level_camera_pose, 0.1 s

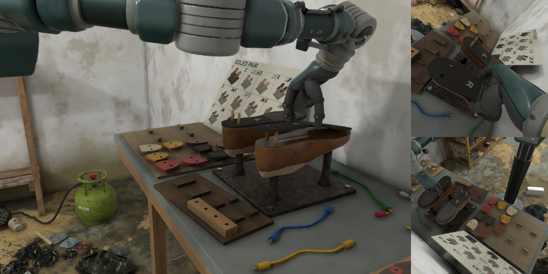R 224 220 766, 6 99 -12, -48 13 87, 66, tips 16 7 124, 24 87 125, 6 90 125, -10 42 58, -21 41 53. Base. Camera 1226, 0 32 95, 100 0 0
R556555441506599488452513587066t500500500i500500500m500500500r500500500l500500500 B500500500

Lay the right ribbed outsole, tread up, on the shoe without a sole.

R556555442506599489444513582052t497508500i500495500m501495500r500501498l500500499
